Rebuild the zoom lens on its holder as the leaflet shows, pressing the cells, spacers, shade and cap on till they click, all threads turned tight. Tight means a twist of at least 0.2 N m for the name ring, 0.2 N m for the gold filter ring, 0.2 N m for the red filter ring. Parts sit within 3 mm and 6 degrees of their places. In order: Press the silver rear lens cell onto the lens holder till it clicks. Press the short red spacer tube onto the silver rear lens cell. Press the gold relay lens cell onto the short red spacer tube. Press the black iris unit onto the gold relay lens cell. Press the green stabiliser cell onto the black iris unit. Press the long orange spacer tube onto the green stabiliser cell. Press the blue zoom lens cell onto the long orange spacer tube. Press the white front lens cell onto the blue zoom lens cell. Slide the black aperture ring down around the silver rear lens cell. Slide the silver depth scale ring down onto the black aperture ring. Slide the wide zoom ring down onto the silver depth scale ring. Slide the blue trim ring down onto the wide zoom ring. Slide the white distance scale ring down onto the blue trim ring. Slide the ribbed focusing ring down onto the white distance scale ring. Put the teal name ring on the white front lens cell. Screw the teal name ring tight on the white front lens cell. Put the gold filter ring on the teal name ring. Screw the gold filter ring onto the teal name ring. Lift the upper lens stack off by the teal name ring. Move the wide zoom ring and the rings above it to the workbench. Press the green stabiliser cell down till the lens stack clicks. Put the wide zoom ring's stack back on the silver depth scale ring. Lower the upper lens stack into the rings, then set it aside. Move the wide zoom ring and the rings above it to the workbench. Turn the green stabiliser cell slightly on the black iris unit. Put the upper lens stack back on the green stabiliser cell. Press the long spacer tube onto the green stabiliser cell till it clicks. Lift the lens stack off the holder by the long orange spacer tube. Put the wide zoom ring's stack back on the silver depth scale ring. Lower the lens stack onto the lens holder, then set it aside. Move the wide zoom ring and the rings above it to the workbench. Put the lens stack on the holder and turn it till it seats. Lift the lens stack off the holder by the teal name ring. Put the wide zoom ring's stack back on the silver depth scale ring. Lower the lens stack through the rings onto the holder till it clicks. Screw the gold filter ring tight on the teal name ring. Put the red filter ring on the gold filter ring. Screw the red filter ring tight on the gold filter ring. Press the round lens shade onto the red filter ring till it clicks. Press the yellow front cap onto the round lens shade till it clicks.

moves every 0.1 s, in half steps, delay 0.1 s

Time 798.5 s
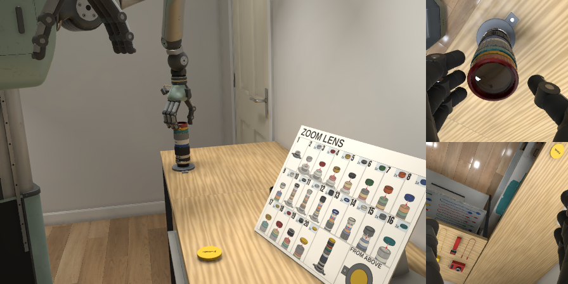C514 R446503438500600500577500564126t500425645i523574647m500574647r477574647e369422435 L465583664500600500562500579068t500544645i523458647m500458647r477458647e470455611

L494498501500398500500
L494498501500400500500
L494498501500400500500
L496498501502398500500
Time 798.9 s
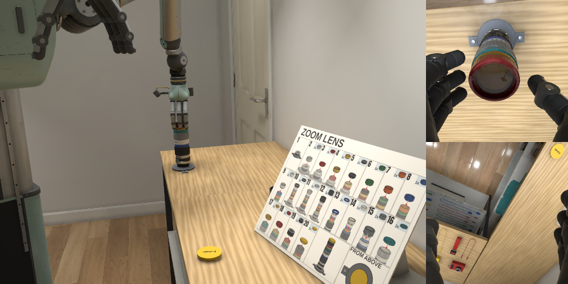C514 R446503438500600500577500564126t500425645i523574647m500574647r477574647e369422435 L464583664500600500489500599068t500544645i523458647m500458647r477458646e466451614

L494498499500398500500
L494498499500398500500
L494498499500396502500
L495498497500398500500
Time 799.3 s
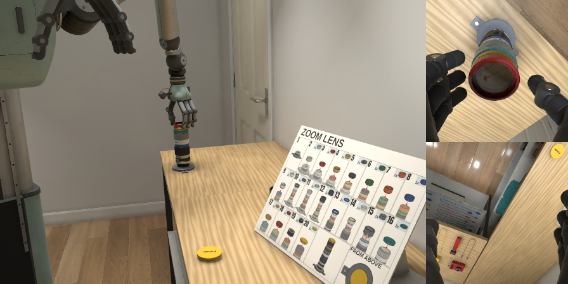C514 R446503438500600500577500564126t500425645i523574647m500574647r477574647e369422435 L463583664500600500422500563068t500544645i523458647m500458647r477458646e459448618

L495498497500396500500
L496498499500396500500
L498498499500406500500t500498500i500502500m500502500r500502500
L496498499500442500500i500501500m500501500r500501500
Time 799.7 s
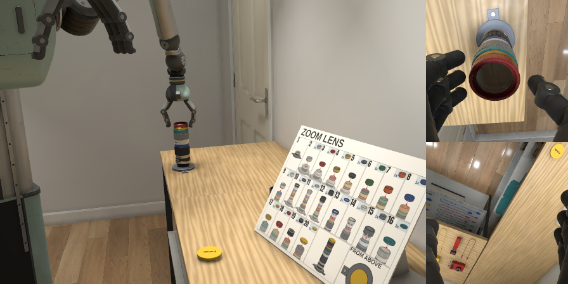C514 R446503438500600500577500564126t500425645i523574647m500574647r477574647e369422435 L463582664500600500401500490068t500544645i523458647m500458647r477458646e450445622

Lt500493500i500504500m500503500r500504500
L498500500500498500500t500499500i500501500m500501500r500501500
Lt500494500i500503500m500503500r500503500
Lt500501500i500499500m500501500r500499500
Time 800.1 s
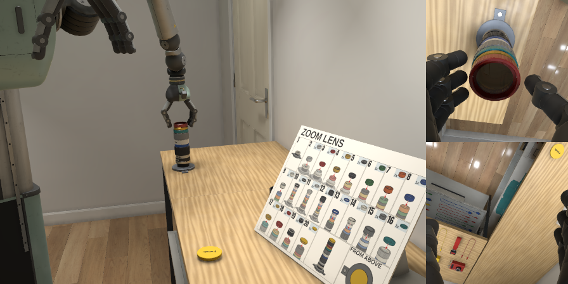C514 R446503438501600500577500564126t500425645i523574647m500574647r477574647e369423435 L463583664500600500404500473063t500540645i523461647m500460647r477461647e447444624

Li500499500r500499500
Li500499500r500499500
hold
Lt500498500i500502500m500502500r500502500
L496496499t500498500i500501500m500501500r500501500
Lt500494500i500503500m500503500r500503500
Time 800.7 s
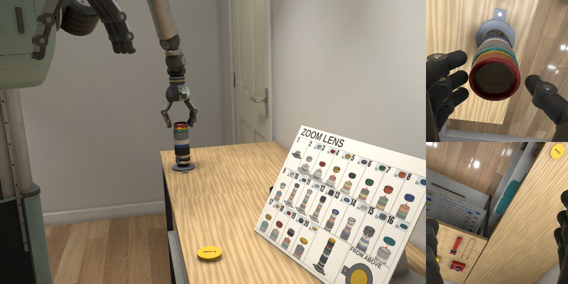C514 R446503438501600500577500564126t500425645i523574647m500574647r477574647e369422435 L463582664500600500404500473062t500540645i523460647m500461647r477460647e447444624

Lt500498500
Lt500495500i500506500m500506500r500506500
Lt500493500i500508500m500509500r500508500
Lt500490500i500511500m500502500r500511500
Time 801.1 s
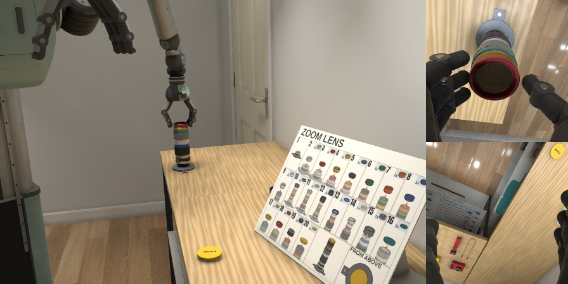C514 R446503438501600500577500564126t500425645i523574647m500574647r477574647e369423435 L463582664500600500404500473056t500537645i523463647m500463647r477463647e447444624

Lt500495500i500505500m500499500r500505500
Lt500501500i500505500r500505500
Lt500496499i500501500m500505499r500501500
Lt500490498i500504499m500509499r500504499
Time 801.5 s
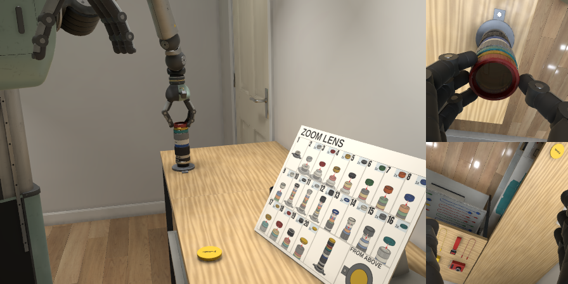C514 R446503438501600500577500564126t500425645i523574647m500574647r477574647e369422435 L463582663500600500404500473052t500533645i523471647m500463647r477472647e447444624

Lt500484495i500507498m500511498r500506498
Lt500484495
Lt500484496i500508498m500512498r500506499
hold
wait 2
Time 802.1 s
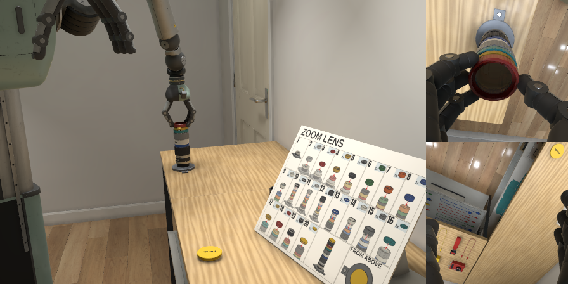C514 R446503438501600500577500564126t500425645i523574647m500574647r477574647e369422435 L463582663500600500404500473048t500530645i523472646m500464647r477474646e447444624

L496500499
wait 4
L498500500500530500500
L500500502500558500500
L500500502500570500500e538512485
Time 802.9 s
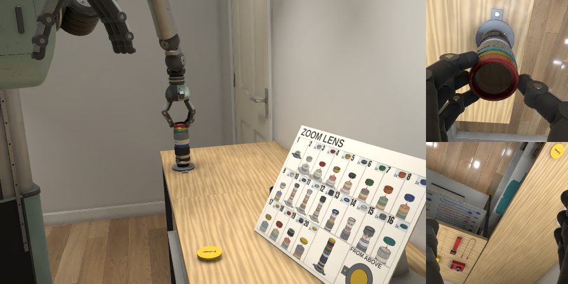C514 R446502438501600500577500564126t500425645i523574647m500574647r477574647e369422435 L463582664500600500401500488048t500530645i523472646m500464647r477474646e448444623

L500500500500570500500
L500500500500570500500
L500500502500566500500
L498500500500540500500
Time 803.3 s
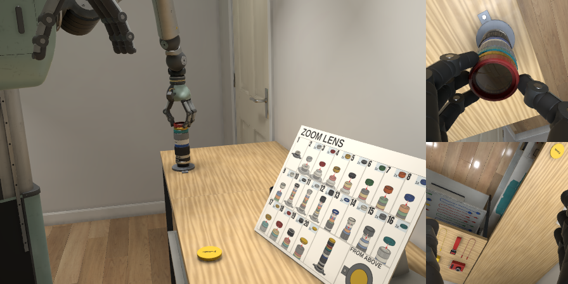C514 R446503438500600500577500564126t500425645i523574647m500574647r477574647e369422435 L463583664500600500408500540048t500530645i523473646m500464647r477474646e454446620

hold
hold
hold
L498500500500528500500
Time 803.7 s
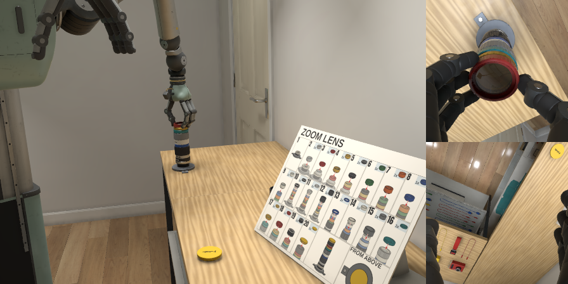C514 R446503438501600500577500564126t500425645i523574647m500574647r477574647e369422435 L463583664500600500413500550048t500530645i523473646m500464647r477474646e456446619

L500500502500556500500
L500502502500566500500
L499502502500566498500
L498500500498566499500
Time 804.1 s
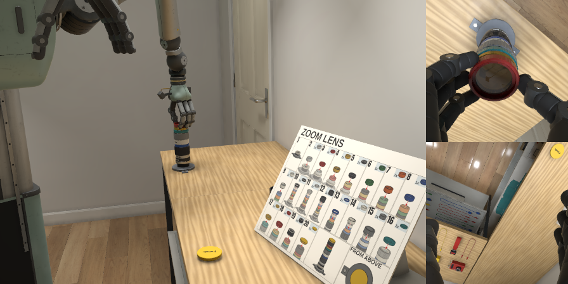C514 R446503438501600500577500564126t500425645i523574647m500574647r477574647e369422435 L464583664500600501439499579048t500530645i523473646m500465647r477475646e459448618

L500500500500566500500
L500502502500566500500
L500500500500562500500
L498500500500538500500
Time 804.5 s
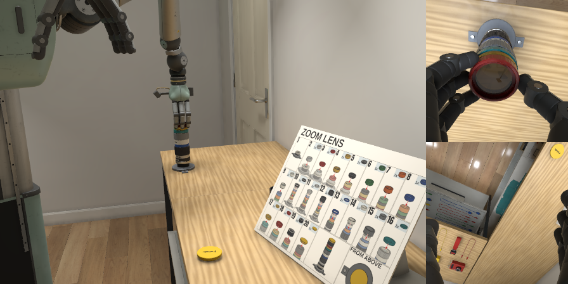C514 R446503438501600500577500564126t500425645i523574647m500574647r477574647e369422435 L464583664500600500478500598048t500530645i523473646m500464647r477475646e463450616

hold
hold
L498500500500530500500
L500500500500560500500
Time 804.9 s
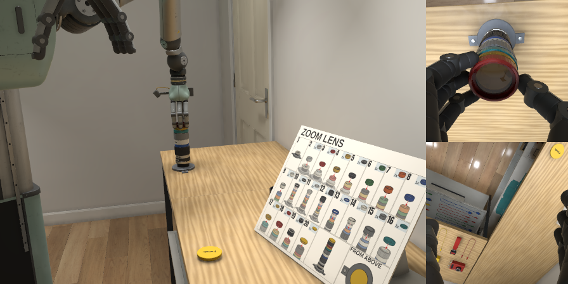C514 R446503438501600500577500564126t500425645i523574647m500574647r477574647e369422435 L464583664500600500498500600048t500530645i523473646m500465647r477475646e465451615

L500502500500572500500
L500502500500574498500
L500500500500572498500
L500500498500572500500
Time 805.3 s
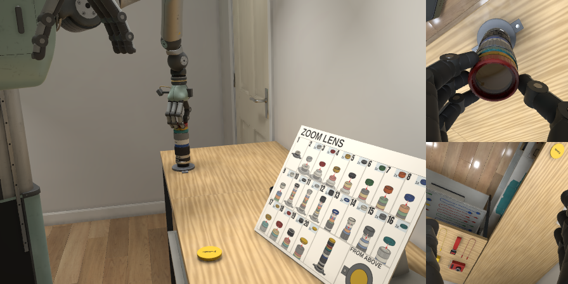C514 R446503438501600500577500564126t500425645i523574647m500574647r477574647e369422435 L464583664500600500550500587048t500530645i523473646m500464647r477475646e468454613

L498502499500572500500
L498502499500566498500
L500500498500542498500
L498500500
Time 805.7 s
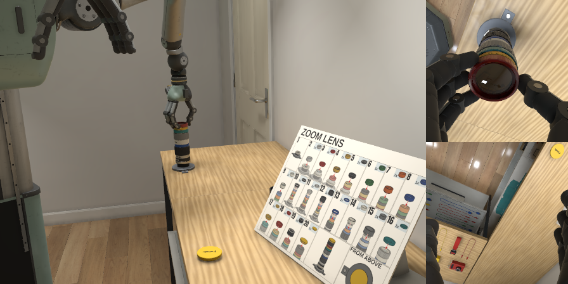C514 R446503438501600500577500564126t500425645i523574647m500574647r477574647e369422435 L464583663500600500586500552048t500530645i523473646m500464647r477475646e471456611

hold
hold
L498502499500530500500
L498502499500560500500
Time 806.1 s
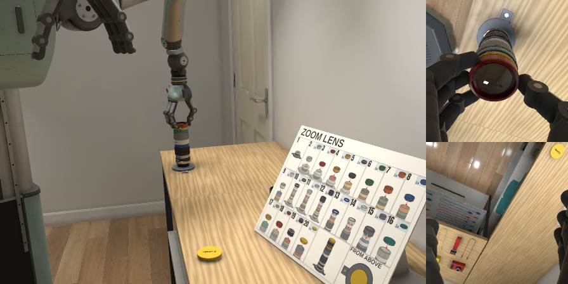C514 R446503438501600500577500564126t500425645i523574647m500574647r477574647e369422435 L464583663500600500587500549048t500530645i523473646m500464647r477475646e472456611

L498502499500572500500
L497502497500572498500
L495502497500570498500
L495502497500572498500
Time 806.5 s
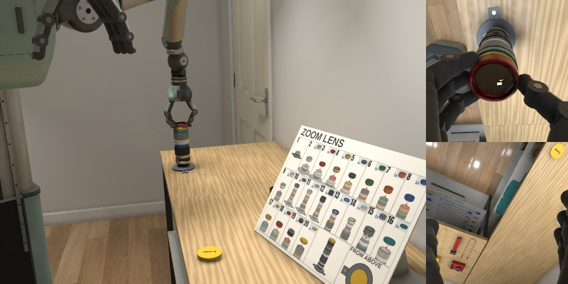C514 R446503438501600500577500564126t500425645i523574647m500574647r477574647e369422435 L464583663500600500600500495048t500530645i523473646m500464647r477475646e474458609

L495502497500572500500
L495502497500568500500
L496502499500542500500
hold
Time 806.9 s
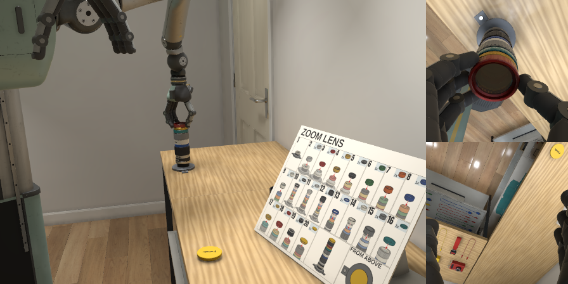C514 R446503438501600500577500564126t500425645i523574647m500574647r477574647e369422435 L464583662500600501585501447048t500530645i523473646m500465647r477475646e476460607

L498502499498502499500
hold
hold
L498502499500498500500
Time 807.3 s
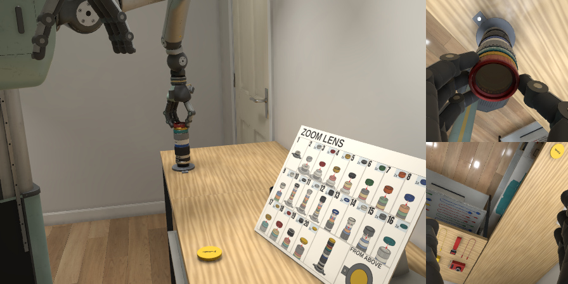C514 R446503438501600500577500564126t500425645i523574647m500574647r477574647e369422435 L464583662500600500583500444048t500530645i523473646m500464647r477475646e476461608

hold
hold
L496502499500530500500
L496502499500560500500
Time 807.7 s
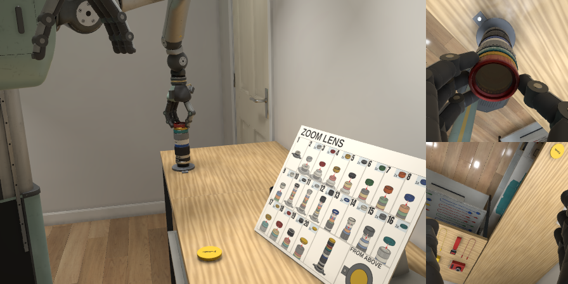C514 R446503438501600500577500564126t500425645i523574647m500574647r477574647e369422435 L464583662500600500582501442048t500530645i523473646m500464647r477475646e476460607

L494502499498572500500
L494502499498570499500
L494502499498570499500
L494502499500572500500
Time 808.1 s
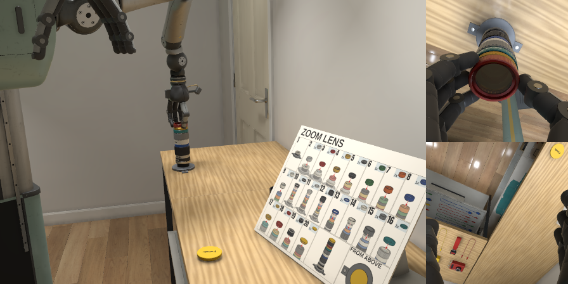C514 R446503438501600500577500564126t500425645i523574647m500574647r477574647e369422435 L463583662500600500541500409048t500530645i523473646m500465647r477475646e477462607

L494502499500572500500
L494502499498568500500
L496502501498542500500
L496502501
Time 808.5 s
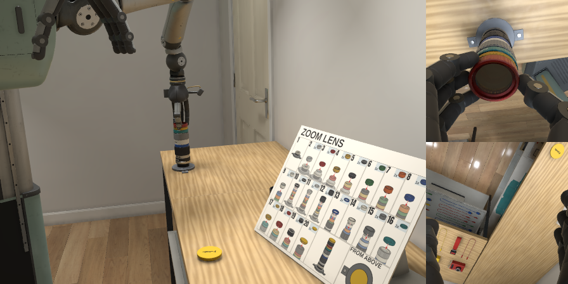C514 R446503438501600500577500564126t500425645i523574647m500574647r477574647e369422435 L463583662500600500491500400048t500530645i523473646m500464647r477475646e478464606

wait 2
L496500499t500492498i500503499m500506499r500503499
L498500500t500500499i500501500m500501500r500501500
L498500500t500501500i500499500m500499500r500499500
hold
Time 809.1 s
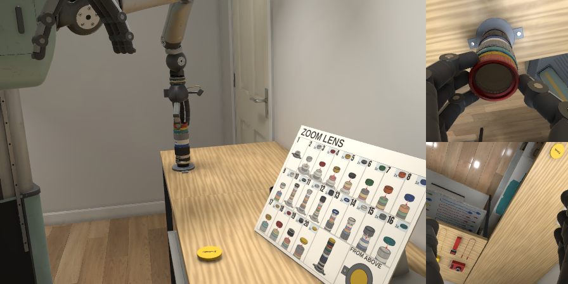C514 R446503438501600500577500564126t500425645i523574647m500574647r477574647e369422435 L463583662500600500489500401048t500530645i523472646m500464647r477474646e478464606

Lt500501500i500499500m500499500r500498500
Li500498500m500499500
L496498501t500505500i500494500m500495500r500494500
Lt500509500i500488500m500492500r500488500
Lt500508500i500491500m500493500
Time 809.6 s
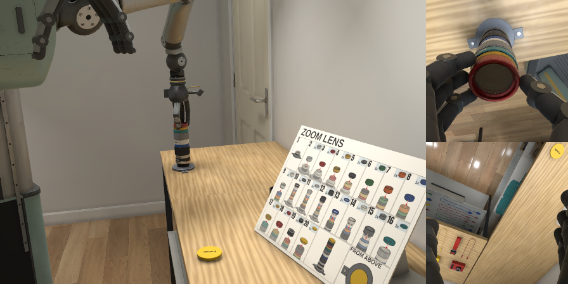C514 R446503438501600500577500564126t500425645i523574647m500574647r477574647e369422435 L463583662500600500489500401054t500533645i523470646m500462647r477472646e478464606

Lt500505500m500497500r500493500
Lm500501500
L498498500500494500500t500503500i500498500m500500499r500497500
L498498500500458500500t500504500i500497500m500499499r500496500
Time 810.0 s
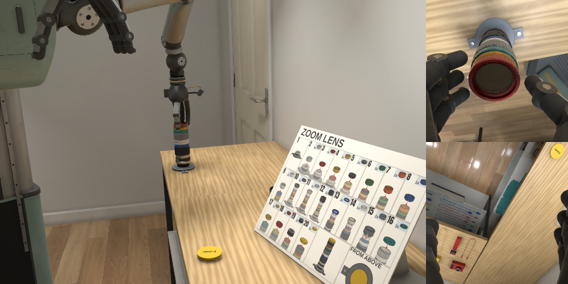C514 R446503438501600500577500564126t500425645i523574647m500574647r477574647e369422435 L463583662500600500490500401066t500540645i523461646m500456647r477462646e478464606

L500498500502418500500m500499500
L500498500502400500500m500501500
L500498498500396500500
L500498500500396500500m500502500
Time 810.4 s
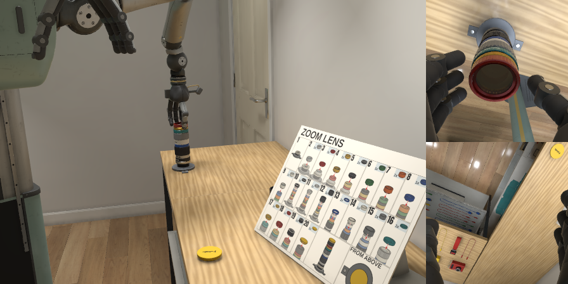C514 R446503438501600500577500564126t500425645i523574647m500574647r477574647e369422435 L464583662500600500548500412069t500543645i523459646m500456646r477458646e477463606

L500498502502398500500
L501498504502396500500
L499496504500398500500
L499498502500396500500e484484512
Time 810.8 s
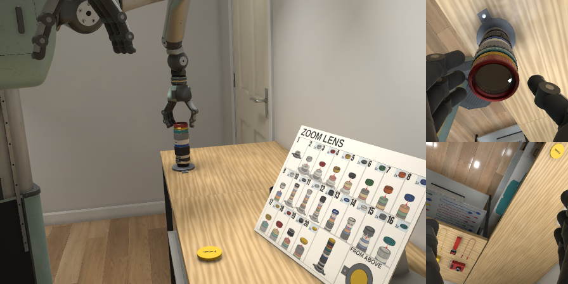C514 R446503438501600500577500564126t500425645i523574647m500574647r477574647e369422435 L464583663500600500596500472068t500544645i523458646m500457646r477458646e476460608

L497498503502396500500
L497498503502396500500
L497498505502398500500
L497498503500398500500
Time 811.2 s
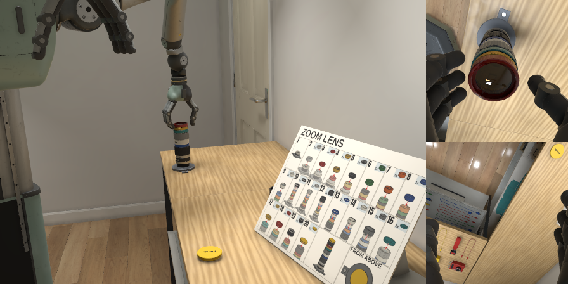C514 R446503438501600500577500564126t500425645i523574647m500574647r477574647e369422435 L464583663500600500588500548068t500544645i523458646m500457646r477458646e472457610

L495498503500398500500
L497498503500398500500
L494498501500396500500
L494498501502396500500
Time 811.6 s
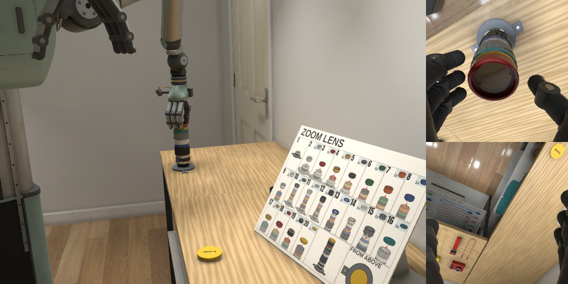C514 R446503438500600500577500564126t500425645i523574647m500574647r477574647e369422435 L464583664500600500528500596068t500544645i523458646m500458646r477458646e468454613

L494498499502398500500
L494498499500398500500
L494498499500396500500
L494498501500398500500
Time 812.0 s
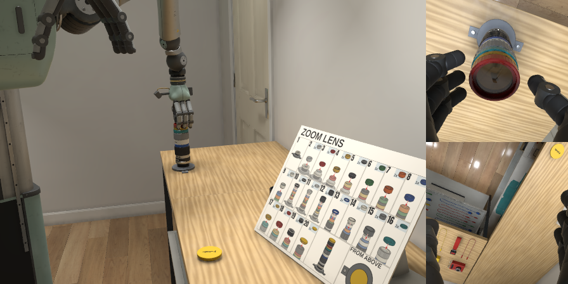C514 R446503438500600500577500564126t500425645i523574647m500574647r477574647e369422435 L464583664500600500452500588068t500544645i523458646m500458646r477458646e462449616

L496498499500398500500
L495498497500398500500
L496498499500396500500
L496498499500396500500
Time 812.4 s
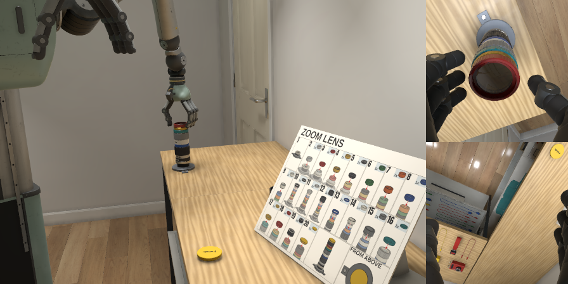C514 R446503438500600500577500564126t500425645i523574647m500574647r477574647e369422435 L463583664500600500404500528068t500544645i523458646m500458646r477458646e455446620

L496498499500406500500t500498500i500502500m500502500r500502500e471496515
L496498499500440500500i500501500r500501500
Lt500492500i500504500m500504500r500504500
Lt500499500i500500501m500501500r500501500
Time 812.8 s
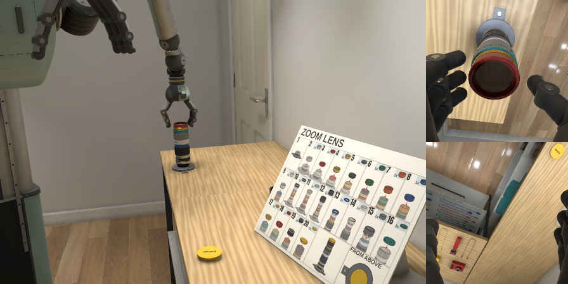C514 R446502438501600500577500564126t500425645i523574647m500574647r477574647e369422435 L463582664500600500404500473066t500542645i523459646m500459646r477459646e448444623

L498500499500500500500t500494500i500504500m500503500r500503500
Lt500502500i500500501m500500501r500500501
hold
Li500499500
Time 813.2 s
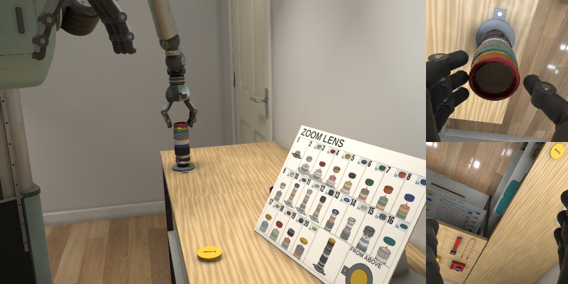C514 R446503438500600500577500564126t500425645i523574647m500574647r477574647e369423435 L463583664500600500404500472061t500539645i523461647m500461647r477461647e448444623

hold
L498498500t500498500i500502499m500502499r500502499
Lt500499500i500501500m500501499r500501499
L498496499t500495500i500502500m500502499r500502499
Lt500499500m500501500r500501500
Lt500496500i500505500m500505500r500505500
Lt500494500i500508500m500508500r500508500
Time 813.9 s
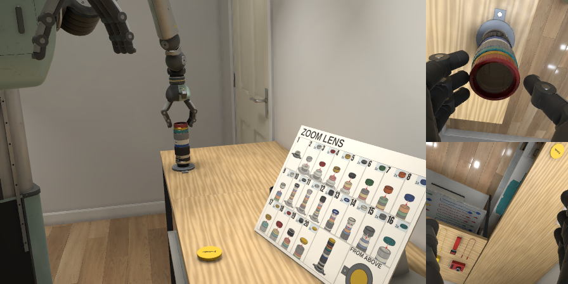C514 R446503438501600500577500564126t500425645i523574647m500574647r477574647e369422435 L463582663500600500404500473059t500538645i523463647m500462646r477462646e448444623

Lt500490500i500510500m500510500r500510500
Lt500498500i500501500m500501500r500500501
Lt500495499i500500499m500502500r500500499
Lt500490498i500502499m500506499r500502499
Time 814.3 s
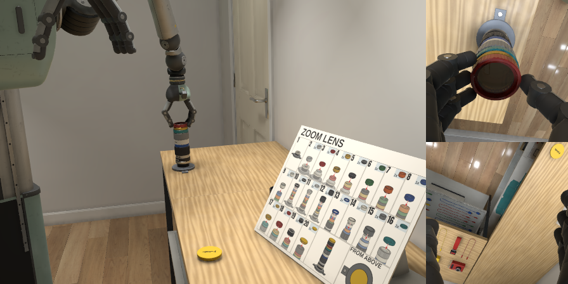C514 R446503438500600500577500564126t500425645i523574647m500574647r477574647e369422435 L463582663500600500404500473051t500534645i523470647m500465647r477469647e448444623

Lt500488497i500504499m500509499r500505499
Lt500486497i500507499m500513498r500507499
Lt500487497i500507499m500515498r500507499
L498500500t500487497i500507499m500516497
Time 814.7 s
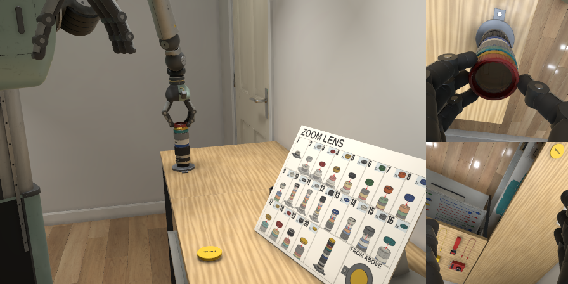C514 R446503438501600500577500564126t500425645i523574647m500574647r477574647e369422435 L463582663500600500404500473048t500530644i523472646m500464647r477473646e448444623

Lt500486497i500507499
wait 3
L498500500500530500500
L498502500500560500500
L498502500500568500500
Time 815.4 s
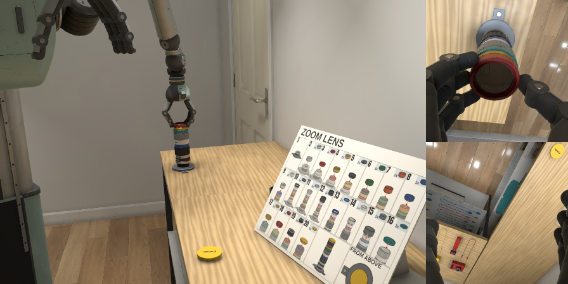C514 R446503438501600500577500564126t500425645i523574647m500574647r477574647e369422435 L463582663500600500402500482048t500531645i523473646m500465647r477475645e449445623

L499502502500570500500
L499502502500572500500
L498500500500568498500
L498500500500542498500
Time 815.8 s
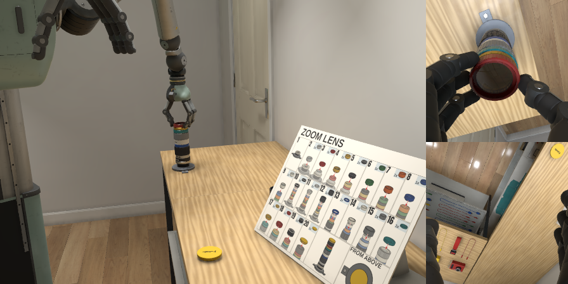C514 R446503438501600500577500564126t500425645i523574647m500574647r477574647e369422435 L463583664500600500404499527048t500531645i523473646m500465647r477475645e455446620

hold
hold
hold
L500502500500530500500
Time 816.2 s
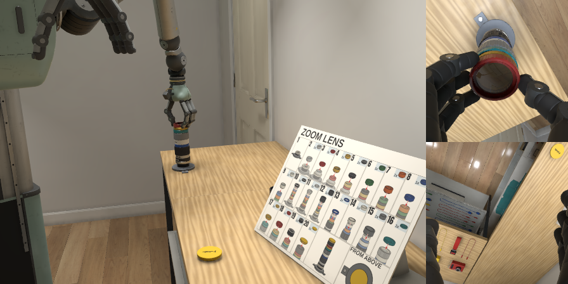C514 R446503438501600500577500564126t500425645i523574647m500574647r477574647e369422435 L463583664500600500413500550048t500531645i523473646m500465647r477475645e456446619

L500502500500562500500
L500502500500572500500
L500502500498572500500
L500502500498572500500
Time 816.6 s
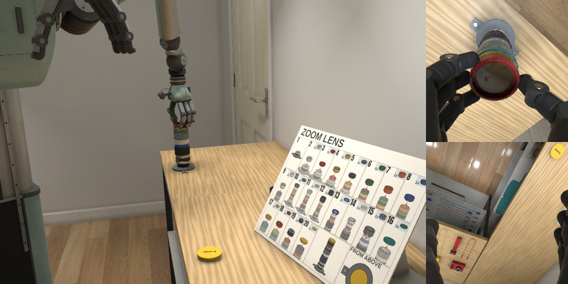C514 R446503438501600500577500564126t500425645i523574647m500574647r477574647e369422435 L464583664500600501437499577048t500531645i523473646m500465647r477475645e460448618

L500502500500574498500
L500502500500574498500
L500502500500568500500
L498502500500542500500
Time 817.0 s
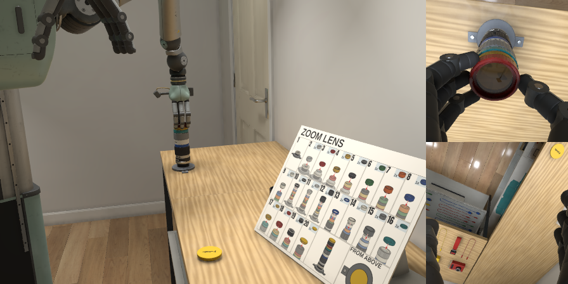C514 R446503438501600500577500564126t500425645i523574647m500574647r477574647e369422435 L464583664500600500487500599048t500531645i523473646m500465647r477475645e464451615

hold
hold
L500500500498532499500
L500500500498562499500
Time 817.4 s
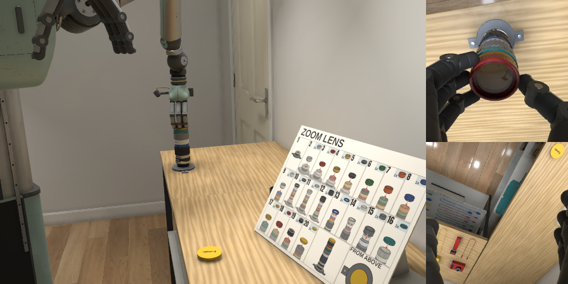C514 R446503438501600500577500564126t500425645i523574647m500574647r477574647e369422435 L464583664500600501505499600048t500531645i523473646m500465647r477475645e466451614

L500502500500570500500
L501500498500572500500
L500500498500574500500
L500502500500574500500
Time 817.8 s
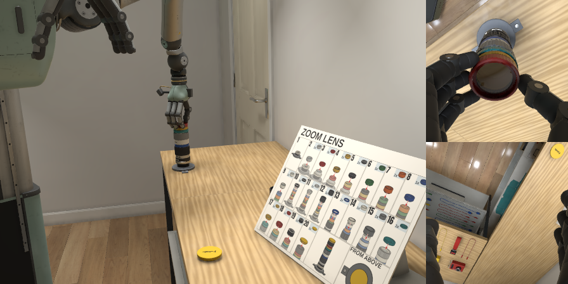C514 R446503438501600500577500564126t500425645i523574647m500574647r477574647e369422435 L465583664500600500552500585048t500531645i523473646m500465647r477475645e469454612

L500502498498572499500
L500500498498568499500
L498500500500542500500
L498502500500514500500
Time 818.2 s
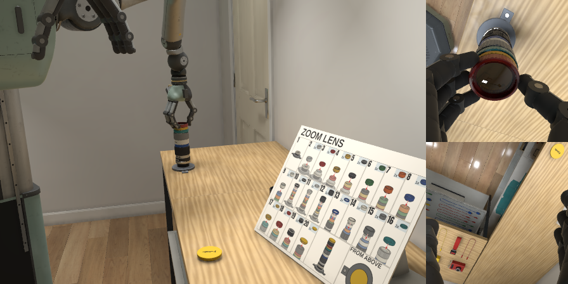C514 R446503438501600500577500564126t500425645i523574647m500574647r477574647e369422435 L465583663500600500589500546048t500530645i523473646m500465647r477475645e472456610

hold
hold
hold
L498502499500528500500
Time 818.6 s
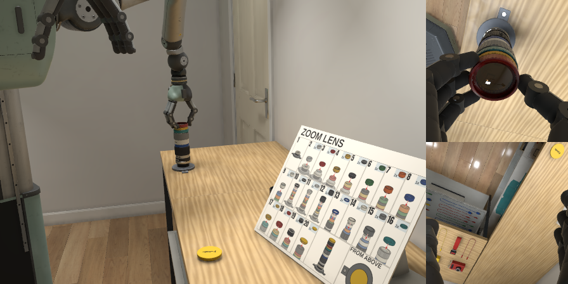C514 R446503438501600500577500564126t500425645i523574647m500574647r477574647e369422435 L465583663500600500591500541048t500530645i523473646m500465647r477475645e472457610

L498502499500556500500
L498502499500566500500
L497502497498566500500r500502500
L497502497498566500500
